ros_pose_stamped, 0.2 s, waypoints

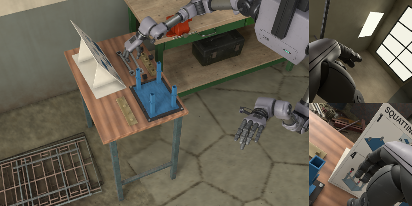R 468 -615 182, 0 -1 -100, 96 -27 0, 37, tips 15 20 125, 23 72 125, 5 72 125, -11 40 66, -27 38 59. L 627 256 480, 83 35 -43, -44 -4 -90, 96, tips 15 12 123, 26 -105 124, 5 -106 125, -16 -106 122, -40 -102 103. Base. Camera 1343 612 1569, -42 -49 -76, -77 64 1
right_pose: {position: {x: 0.4678, y: -0.6146, z: 0.1822}, orientation: {x: 0.797, y: 0.604, z: -0.001, w: 0.003}}
right_gripper: {position: 0.0371}
right_thumb: {thumb_x: 0.0151, thumb_y: 0.0203, thumb_z: 0.1247}
right_index: {index_x: 0.0228, index_y: 0.0725, index_z: 0.1248}
right_middle: {middle_x: 0.0050, middle_y: 0.0725, middle_z: 0.1248}
right_ring: {ring_x: -0.0113, ring_y: 0.0400, ring_z: 0.0662}
right_little: {little_x: -0.0271, little_y: 0.0380, little_z: 0.0591}
left_pose: {position: {x: 0.6267, y: 0.2565, z: 0.4801}, orientation: {x: -0.669, y: 0.516, z: -0.265, w: 0.465}}
left_gripper: {position: 0.0960}
left_thumb: {thumb_x: 0.0150, thumb_y: 0.0120, thumb_z: 0.1231}
left_index: {index_x: 0.0259, index_y: -0.1054, index_z: 0.1244}
left_middle: {middle_x: 0.0050, middle_y: -0.1062, middle_z: 0.1253}
left_ring: {ring_x: -0.0161, ring_y: -0.1063, ring_z: 0.1217}
left_little: {little_x: -0.0397, little_y: -0.1020, little_z: 0.1032}
base: {forward: 0.0000, left: 0.0000, turn_left: 0.000}

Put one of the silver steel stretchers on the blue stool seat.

right_pose: {position: {x: 0.4187, y: -0.6821, z: 0.1251}, orientation: {x: 0.785, y: 0.620, z: -0.002, w: 0.011}}
right_gripper: {position: 0.0380}
right_thumb: {thumb_x: 0.0150, thumb_y: 0.0203, thumb_z: 0.1247}
right_index: {index_x: 0.0227, index_y: 0.0720, index_z: 0.1245}
right_middle: {middle_x: 0.0050, middle_y: 0.0727, middle_z: 0.1245}
right_ring: {ring_x: -0.0114, ring_y: 0.0400, ring_z: 0.0663}
right_little: {little_x: -0.0274, little_y: 0.0379, little_z: 0.0591}
left_pose: {position: {x: 0.6265, y: 0.2567, z: 0.4799}, orientation: {x: -0.669, y: 0.516, z: -0.265, w: 0.465}}
base: {forward: 0.0001, left: -0.0002, turn_left: 0.000}
